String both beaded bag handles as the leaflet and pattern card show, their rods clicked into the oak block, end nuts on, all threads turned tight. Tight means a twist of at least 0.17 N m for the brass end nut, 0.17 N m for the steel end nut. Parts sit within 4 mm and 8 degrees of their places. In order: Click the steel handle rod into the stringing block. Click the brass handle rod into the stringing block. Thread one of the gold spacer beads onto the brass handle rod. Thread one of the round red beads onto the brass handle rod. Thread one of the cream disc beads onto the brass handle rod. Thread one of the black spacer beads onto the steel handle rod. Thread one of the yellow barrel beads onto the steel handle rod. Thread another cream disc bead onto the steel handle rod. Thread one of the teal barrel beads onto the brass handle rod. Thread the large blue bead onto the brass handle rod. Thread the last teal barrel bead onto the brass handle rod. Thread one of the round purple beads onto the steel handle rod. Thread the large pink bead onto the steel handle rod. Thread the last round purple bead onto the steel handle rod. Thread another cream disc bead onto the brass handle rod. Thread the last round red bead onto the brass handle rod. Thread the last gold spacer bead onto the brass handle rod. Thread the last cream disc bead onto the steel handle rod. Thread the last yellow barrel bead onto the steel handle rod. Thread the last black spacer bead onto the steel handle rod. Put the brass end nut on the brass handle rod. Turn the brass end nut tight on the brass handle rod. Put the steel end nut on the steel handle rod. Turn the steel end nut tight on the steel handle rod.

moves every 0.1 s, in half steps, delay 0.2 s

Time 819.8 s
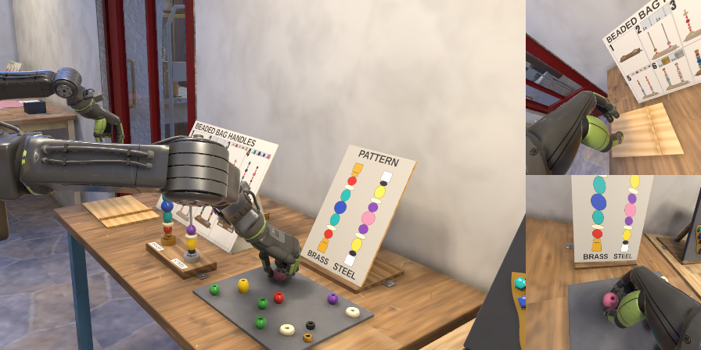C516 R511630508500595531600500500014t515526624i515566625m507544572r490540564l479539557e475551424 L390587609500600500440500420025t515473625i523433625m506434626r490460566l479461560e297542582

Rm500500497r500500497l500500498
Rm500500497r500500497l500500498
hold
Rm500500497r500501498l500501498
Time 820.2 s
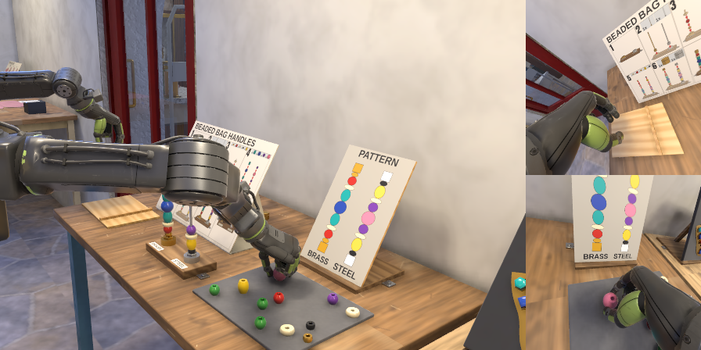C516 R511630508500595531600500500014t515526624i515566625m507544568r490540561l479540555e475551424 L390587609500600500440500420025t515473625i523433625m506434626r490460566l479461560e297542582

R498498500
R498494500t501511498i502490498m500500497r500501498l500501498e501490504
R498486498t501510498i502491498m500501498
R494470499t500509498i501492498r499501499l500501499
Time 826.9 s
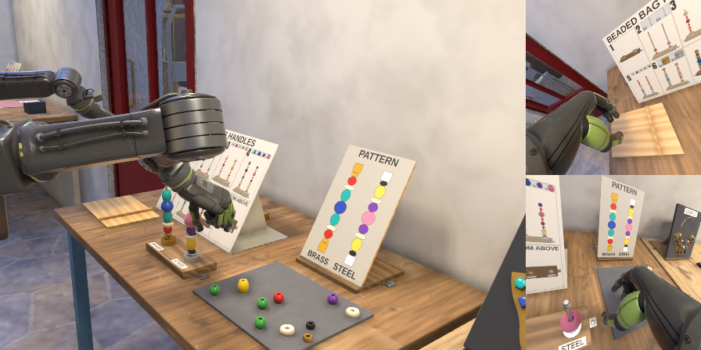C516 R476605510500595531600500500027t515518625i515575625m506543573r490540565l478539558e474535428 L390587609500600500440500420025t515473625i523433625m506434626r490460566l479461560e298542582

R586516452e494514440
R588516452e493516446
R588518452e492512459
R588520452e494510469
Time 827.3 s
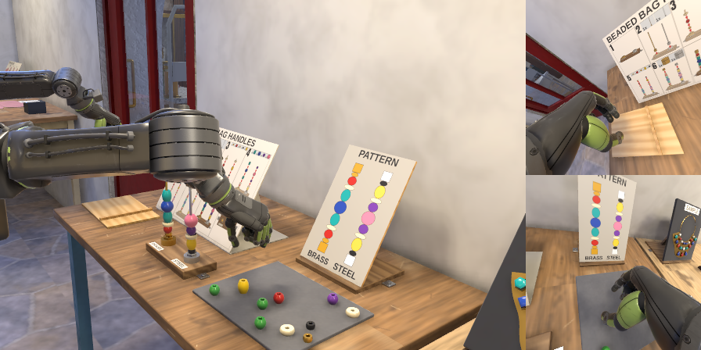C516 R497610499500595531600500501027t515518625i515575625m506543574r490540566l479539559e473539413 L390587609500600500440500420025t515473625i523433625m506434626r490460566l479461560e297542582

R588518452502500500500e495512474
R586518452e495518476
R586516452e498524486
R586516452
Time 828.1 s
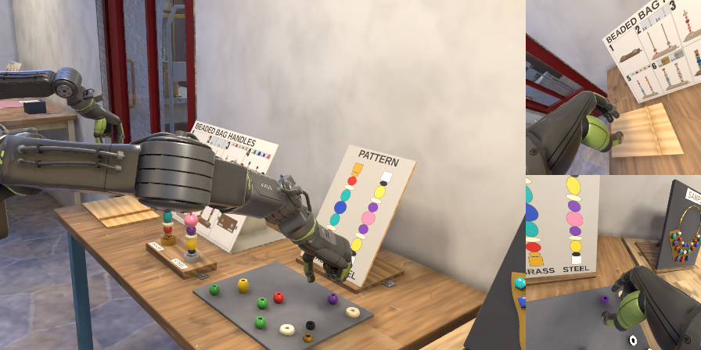C516 R535620480499595531600501501027t515518625i515575625m506543574r490540566l479539559e472546403 L390587609500600500440500420025t515473625i523433625m506434626r490460566l479461560e298541582

R502506500
hold
hold
hold
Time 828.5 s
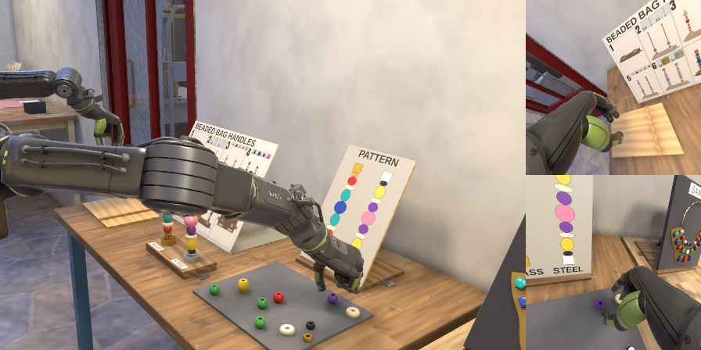C516 R538623479499595531600500501027t515518625i515575625m506543574r490540566l479539559e472547405 L390587609500600500440500420025t515473625i523433625m506434626r490460566l479461560e297541582

hold
hold
R496498501
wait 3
R496500503t500503500i500498500
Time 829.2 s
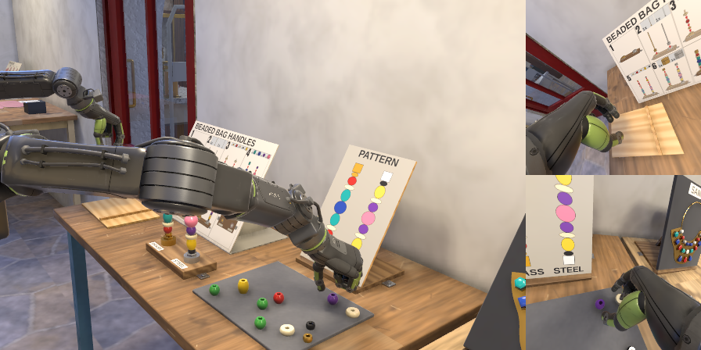C516 R538623479500595531600500501027t515518625i515575625m506543574r490540566l479539559e472547405 L390587609500600500440500420025t515473625i523433625m506434626r490460566l479461560e297541582

R497502504t501508499i501494499m500500498r500500498l500500499
R497506508t500502500i500498500m500500501r500501500l500500501
R496512513t500506499i500495499m500500499r500500499l500500499
R496518513t500501500i499500500m500500501r500500501l500500501
R497522510t500505499i500495499m500500498r500500499l500500499
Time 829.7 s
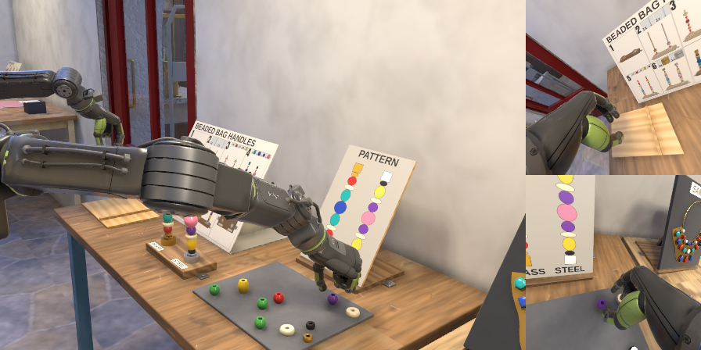C516 R538624480500595531600500501020t515523624i516572625m506543573r490540565l479539559e473548406 L390587609500600500440500420025t515473625i523433625m506434626r490460566l479461560e297541582

R497522506t500501500i500500501m500500501r500500501l500500501
R496520503t500497501i500501501
R498514498t500496501
R498508498
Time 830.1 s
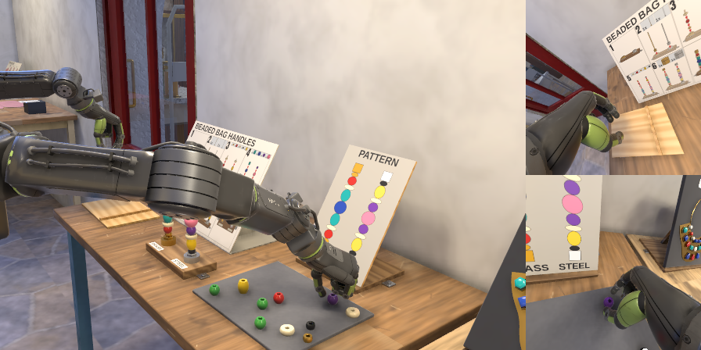C516 R537629483499595531600500501016t515526624i515570625m506543573r490540566l478539559e473551410 L390587609500600500440500420025t515473625i523433625m506434626r490460566l479461560e297541582

hold
hold
hold
Rt500506500i500494500
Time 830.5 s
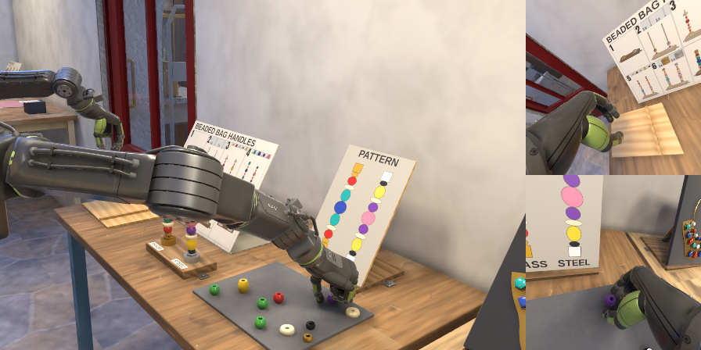C516 R537631483500595531600500501020t515522625i515571626m506543574r490540566l478539560e473551410 L390587609500600500440500420025t515473625i523433625m506434626r490460566l479461560e297541582

hold
Rt500506500i500494500
Rt500505500i500494500
Rt500505500i500494500
Rt500501499i500497499
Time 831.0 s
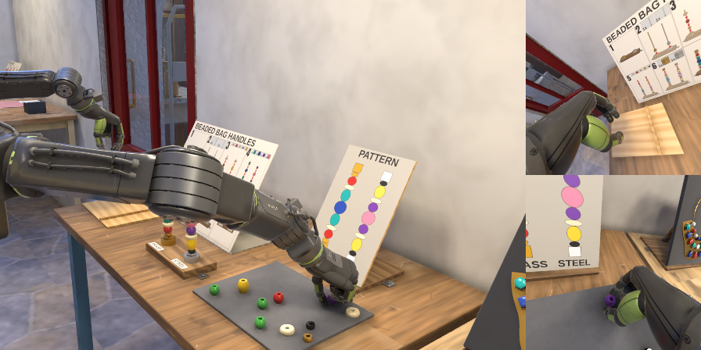C516 R537631483500595531600500501011t515528625i515565626m506543574r490540566l478539560e473551410 L390587609500600500440500420025t515473625i523433625m506434626r490460566l479461560e297541582

Rt500506498i501493498m500500499r500500499l501500499
Rt501511496i502489496m500500497r500500497l501500497
Rt501514496i502488496
Ri502488496m500500497r500500497l501500497
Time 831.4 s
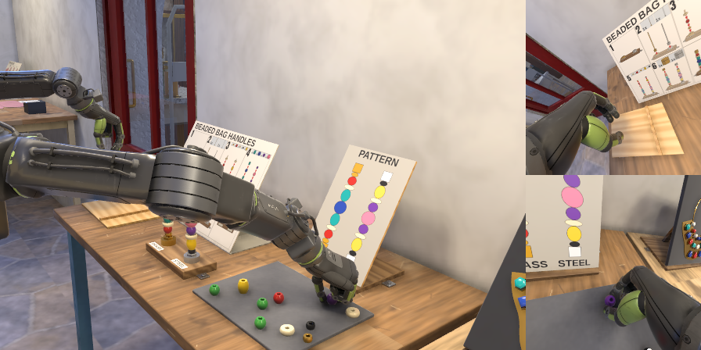C516 R537631483500595531600500501009t515529624i515563626m506543574r490540566l479539559e473551410 L390587609500600500440500420025t515473625i523433625m506434626r490460566l479461560e297541582

Rm500500497r500500497l501501497
Rm500500497r500500497
Rt501513496m500500497r500500497l500500498
Rm500500497r500500497l500500498
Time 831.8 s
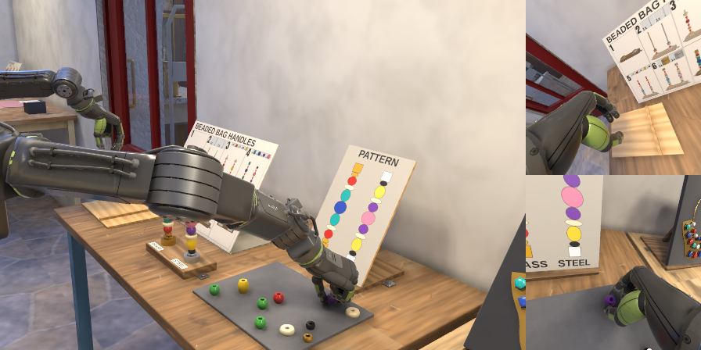C516 R537631483500595531600500501008t515530624i516562625m507544570r490540562l479540555e473551410 L390587609500600500440500420025t515473625i523433625m506434626r490460566l479461560e297541582

hold
Rm500500497r500501498l500501498
hold
hold
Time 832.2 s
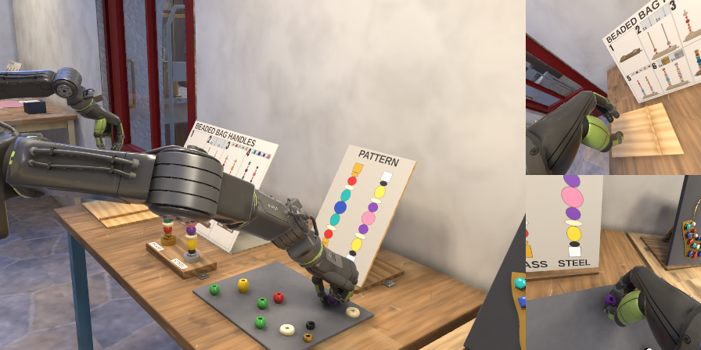C516 R537631483500595531600500501008t516530624i516562625m507544566r491540559l479540553e473551410 L390587609500600500440500420025t515473625i523433625m506434626r490460566l479461560e297541582

R500490500t500511498i501489497m500501498r499501499l500501499
R498480500t500510498i501490497e502488502
R492464501t500509498i501491498e501482494
R482454504i501492498r500501499e496480486
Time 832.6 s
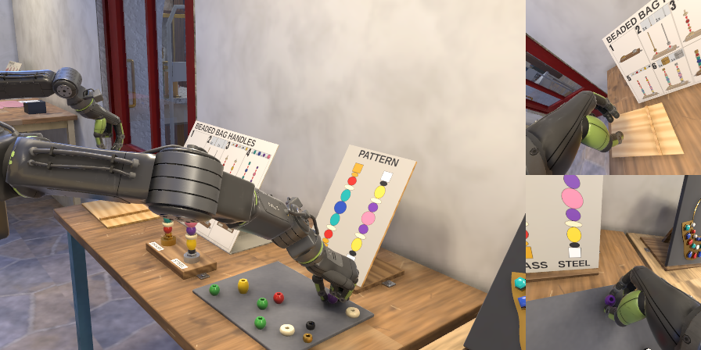C516 R537630483500595531600500501008t515530624i515562625m507544564r490541557l479541551e473551410 L390587609500600500440500420025t515473625i523433625m506434626r490460566l479461560e297541582

R462448515t500508498e496478484
R441450524r500501499e496480486
R427448530i501492498r500501500e496482488
R421450531t500508498e497482492
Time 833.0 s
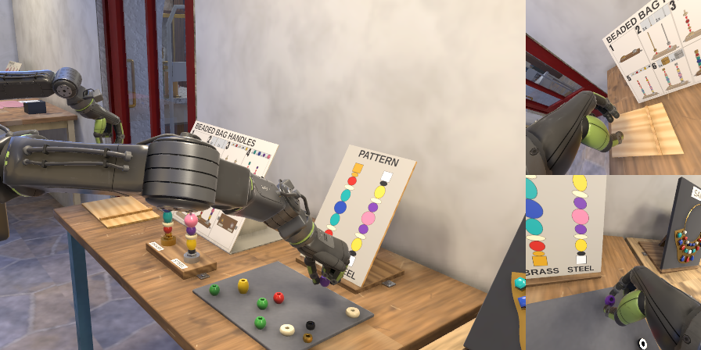C516 R531621485500595531600500501009t515530624i515562626m507545563r490542556l478541551e473547407 L390587609500600500440500420025t515473625i523433625m506434626r490460566l479461560e297542582

R420450533t501507498m500500501e498478498
R420450533
R418452533
R418450535
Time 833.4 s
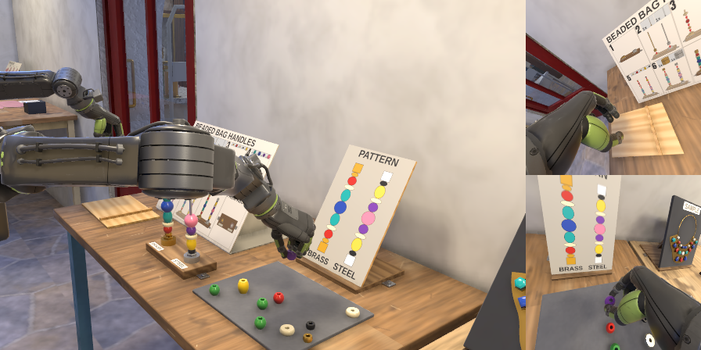C516 R514610492500595531600500500005t515532624i515561625m507545563r490543556l478541551e472542405 L390587609500600500440500420025t515473625i523433625m506434626r490460566l479461560e298542582

R420450535
R420450535e504474532
R418450535e503466540
R420450533
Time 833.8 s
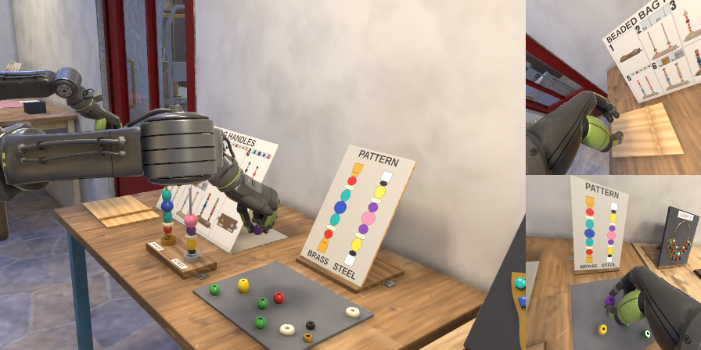C516 R496599500500595531600500500005t515532624i515561625m507545564r490543556l478541551e472538408 L390587609500600500440500420025t515473625i523433625m506434626r490460566l479461560e298542582

R420450533
R419452531498500500500i501493498r500500501l500500501
R421450531e494460559
R424452532e490458560
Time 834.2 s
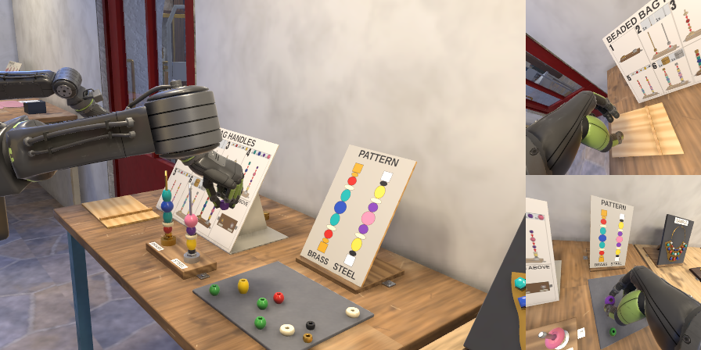C516 R478588507500595531600500500005t515532624i515561625m507545564r490543556l478541551e473531417 L390587609500600500440500420025t515473625i523433625m506434626r490460566l479461560e298542582

R432460533e488466562
R446470533e489474554
R469482526
R488492516
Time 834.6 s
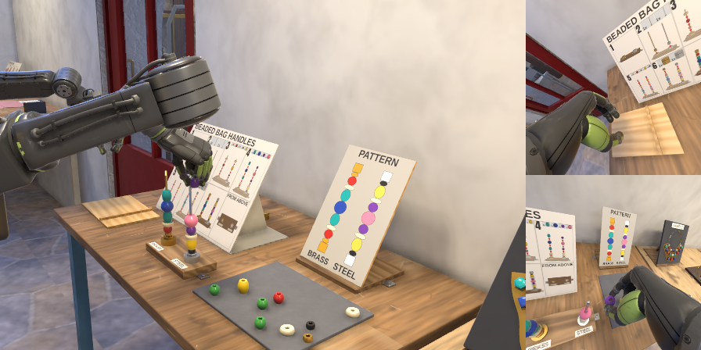C516 R463579515500595531600499500005t515532624i515561625m507545564r490543557l478541552e471523430 L390587609500600500440500420025t515473625i523433625m506434626r490460566l479461560e298542582

R497498504
hold
hold
hold
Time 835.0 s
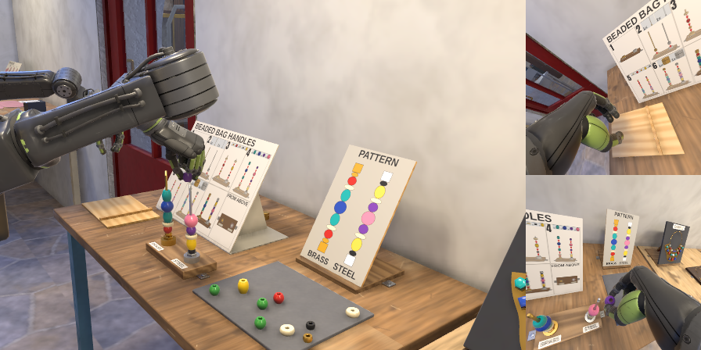C516 R460578518500595531600500500005t515532624i515561625m507545564r490543557l478541552e469521436 L390587609500600500440500420025t515473625i523433625m506434626r490460566l479461560e298542582

hold
hold
R501498496
R503498496
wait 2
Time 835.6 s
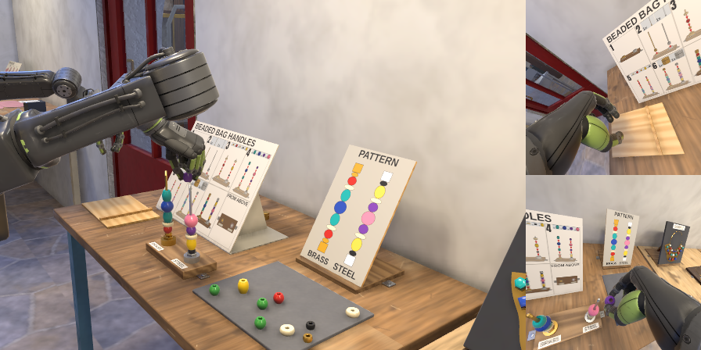C516 R460578518500595531600500500005t515532624i515561625m507545564r490543557l478541552e470521436 L390587609500600500440500420025t515473625i523433625m506434626r490460566l479461560e298542582

hold
R499500508
R499500520
R499500522
R498500518
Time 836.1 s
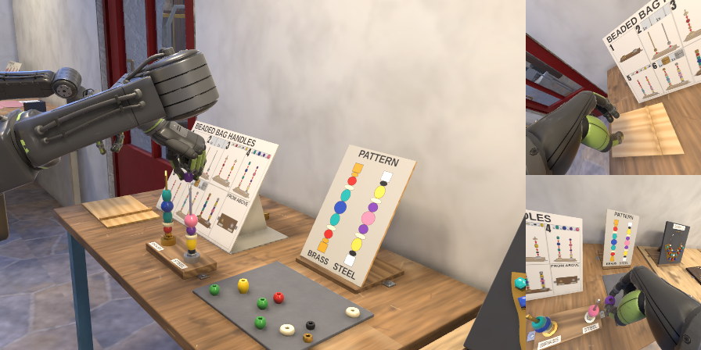C516 R460578519500595531600500500005t515532624i515561625m507545564r490543557l478541552e469521436 L390587609500600500440500420025t515473625i523433625m506434626r490460566l479461560e298542582

R499502510
R501504504
R500508498
R499510496
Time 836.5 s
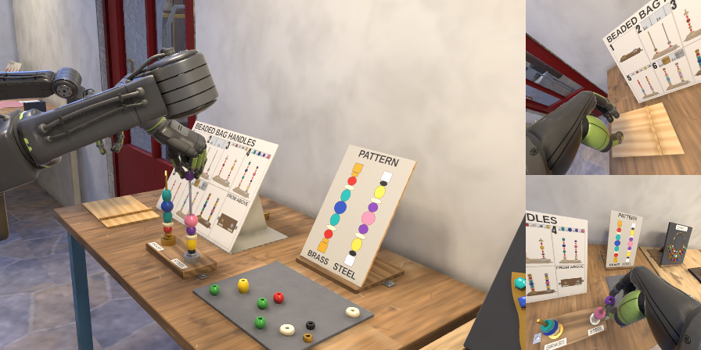C516 R460579523500595531600500500005t515532624i515561625m507545564r490543557l478541552e469522441 L390587609500600500440500420025t515473625i523433625m506434626r490460566l479461560e298542582

R499510496
R500508498
R500504498
hold
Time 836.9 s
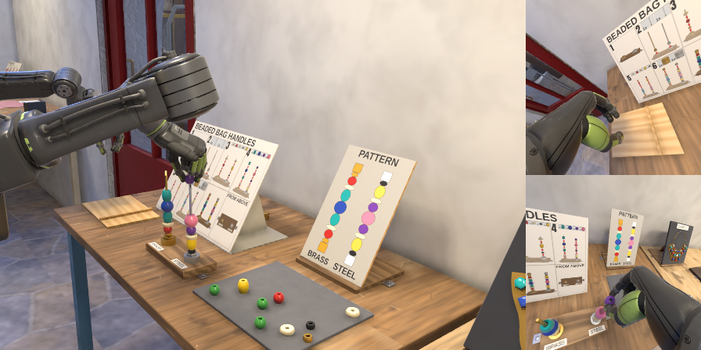C516 R460581523500595531600500500005t515532624i515561625m507545564r490543557l478541552e469523441 L390587609500600500440500420025t515473625i523433625m506434626r490460566l479461560e298542582

hold
R499510496
R499524496
R499544496e505516507
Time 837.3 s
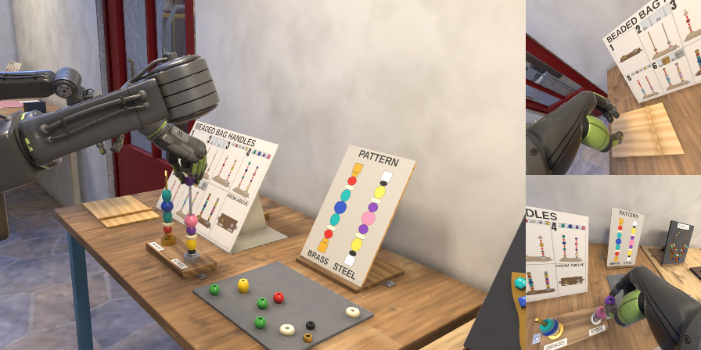C516 R460582524500595531600500500005t515532624i515561625m507545564r490543557l478541552e469523442 L390587609500600500440500420025t515473625i523433625m506434626r490460566l479461560e298542582

R500558498
R500558498
R499548496
R499530496
